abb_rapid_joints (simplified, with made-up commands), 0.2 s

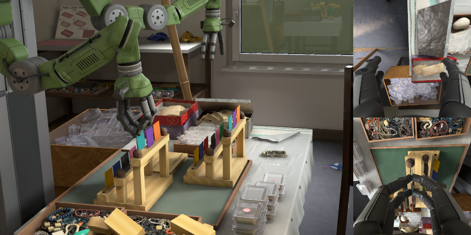R joints 0 -30 68 81 120 158 -66, 427 -163 230, 4 13 -99, -100 -3 -5, 0, tips 18 -5 146, 18 7 147, -18 7 146, -18 -6 146. L joints 57 32 43 37 121 146 154, 383 668 294, 0 0 -100, 0 -100 0, 126, tips 18 74 147, 18 -74 147, -18 -74 147, -18 74 147. Torso joints 752. Base. Camera 980 -1340 621, -34 90 -27, 94 35 -3
T_ROB_R: MoveAbsJ [-0.1,-29.5,68.1,80.5,119.7,157.8,-66.5], v10, fine, tool0;
T_ROB_R: g_MoveTo 0.0;
T_ROB_R: Set_thumb [18.3,-5.2,146.4];
T_ROB_R: Set_index [18.4,7.0,146.8];
T_ROB_R: Set_middle [-18.4,6.6,145.8];
T_ROB_R: Set_ring [-18.4,-5.9,145.9];
T_ROB_L: MoveAbsJ [57.3,32.1,42.8,37.0,121.2,146.2,154.0], v10, fine, tool0;
T_ROB_L: g_MoveTo 126.1;
T_ROB_L: Set_thumb [18.4,74.0,146.6];
T_ROB_L: Set_index [18.4,-74.1,146.5];
T_ROB_L: Set_middle [-18.4,-74.1,146.5];
T_ROB_L: Set_ring [-18.4,74.1,146.5];
Set_torso [751.9];
Set_base [0.0,0.0,0.0];

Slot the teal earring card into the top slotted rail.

T_ROB_R: MoveAbsJ [-0.8,-28.8,68.6,79.0,118.8,157.8,-66.9], v30, fine, tool0;
T_ROB_R: Set_thumb [18.3,6.3,140.7];
T_ROB_R: Set_index [18.4,-10.7,138.0];
T_ROB_R: Set_middle [-18.4,-6.8,139.1];
T_ROB_R: Set_ring [-18.4,9.0,139.0];
